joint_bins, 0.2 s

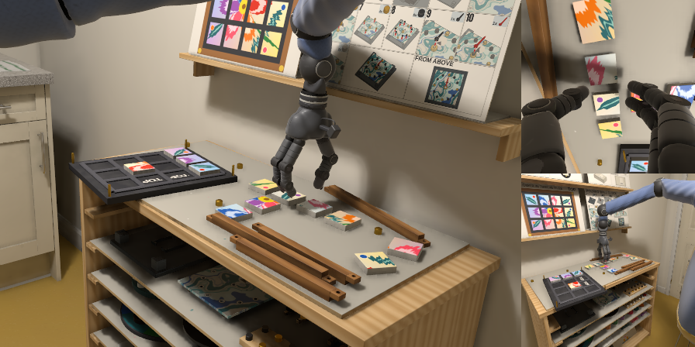R joints 111 44 -126 96 -67 13 -16, 804 -362 68, 0 2 -100, -91 41 1, 64, tips 0 -44 176, 15 42 178, -15 42 178. Torso joints 641. Base. Camera -245 -902 493, 80 50 -33, 55 -83 7

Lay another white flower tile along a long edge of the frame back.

129 130 123 124 128 130 95 108 128 128 128 128 128 128 128 128 128 128 128 128 128
